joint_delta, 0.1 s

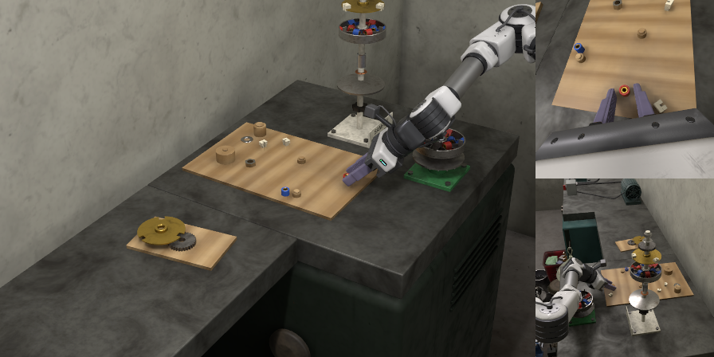R joints 64 95 -103 133 -142 66 84, 746 4 884, 71 -1 -70, 0 -100 1, 31. Torso joints 618. Base. Camera 464 1569 1856, 25 -82 -52, -96 -27 -3

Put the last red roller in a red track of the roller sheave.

R502500500501500499499497
